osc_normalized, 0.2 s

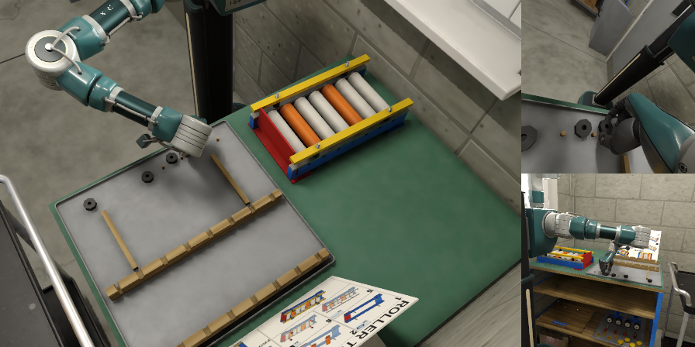R 329 -283 22, 0 0 -100, -94 34 0, 11, tips 15 30 124, 15 68 125, 7 43 71, -10 40 63, -21 39 57. Base. Camera 972 -501 1013, -42 30 -86, 50 86 5

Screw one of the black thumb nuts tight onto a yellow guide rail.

[0.000, 0.000, 0.123, 0.000, 0.000, 0.000, 1.00, 0.000, 0.000, 0.000, 0.000, 0.000, 0.000, 0.000, 0.001, -0.017, 0.000, 0.000, -0.011, 0.004, 0.007, -0.009, 0.000, 0.000, 0.000]
